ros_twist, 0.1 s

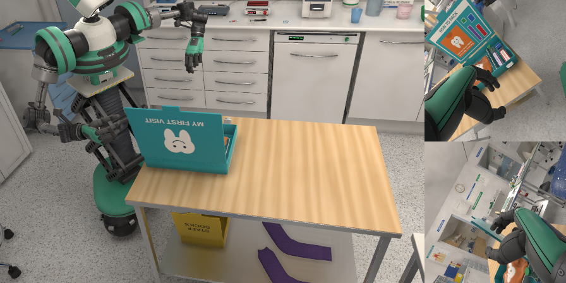R 547 -264 1055, 41 88 24, 91 -42 -3, 35, tips 15 22 124, 23 72 125, 6 72 125, -10 40 66, -22 39 60. L 412 237 1018, -1 0 -100, -46 89 1, 40, tips 15 -19 124, 24 -74 126, 7 -74 125, -10 -40 66, -21 -39 59. Base. Camera 1514 -757 1739, -56 55 -62, 73 68 -6

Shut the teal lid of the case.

right_twist: {linear: {x: 0.033, y: 0.025, z: 0.000}, angular: {x: 0.00, y: 0.00, z: 0.00}}
right_gripper: {position: 0.035}
right_thumb: {thumb_x: 0.000, thumb_y: 0.000, thumb_z: 0.000}
right_index: {index_x: 0.000, index_y: 0.018, index_z: 0.001}
right_middle: {middle_x: 0.000, middle_y: 0.000, middle_z: 0.000}
right_ring: {ring_x: 0.000, ring_y: 0.000, ring_z: 0.000}
right_little: {little_x: 0.000, little_y: 0.000, little_z: 0.000}
left_twist: {linear: {x: 0.000, y: 0.000, z: 0.000}, angular: {x: 0.00, y: 0.00, z: 0.00}}
left_gripper: {position: 0.040}
left_thumb: {thumb_x: 0.000, thumb_y: 0.000, thumb_z: 0.000}
left_index: {index_x: 0.000, index_y: 0.000, index_z: 0.000}
left_middle: {middle_x: 0.000, middle_y: 0.000, middle_z: 0.000}
left_ring: {ring_x: 0.000, ring_y: 0.000, ring_z: 0.000}
left_little: {little_x: 0.000, little_y: 0.000, little_z: 0.000}
cmd_vel: {linear: {x: 0.000, y: 0.000}, angular: {z: 0.00}}
